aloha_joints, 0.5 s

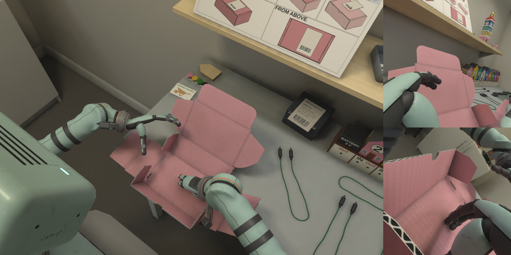R joints 44 43 -54 116 79 -69 -5, 386 -40 815, 16 1 -99, 0 100 1, 58, tips 11 5 104, 17 75 105, 3 75 105. L joints 11 32 -10 114 105 -54 26, 428 102 919, -14 -92 -37, -95 23 -22, 81, tips 13 25 94, 17 -104 95, 3 -105 96. Torso joints 233. Base. Camera 118 -226 1653, 45 32 -83, 59 -81 0
[0.189, 0.557, -0.176, 1.986, 1.831, -0.934, 0.452, 1.00, 0.013, 0.025, 0.094, 0.017, -0.104, 0.095, 0.003, -0.105, 0.096, 0.764, 0.744, -0.934, 2.032, 1.376, -1.210, -0.089, 0.72, 0.011, 0.005, 0.104, 0.017, 0.075, 0.105, 0.003, 0.075, 0.105, 0.233, 0.000, 0.000, 0.000]

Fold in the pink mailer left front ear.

[0.143, 0.544, -0.246, 1.965, 1.651, -0.807, 0.824, 1.00, 0.013, 0.026, 0.094, 0.017, -0.104, 0.095, 0.003, -0.104, 0.096, 0.759, 0.738, -0.941, 2.016, 1.368, -1.209, -0.101, 0.73, 0.012, 0.004, 0.105, 0.018, 0.075, 0.105, 0.003, 0.074, 0.105, 0.233, 0.000, 0.000, 0.000]
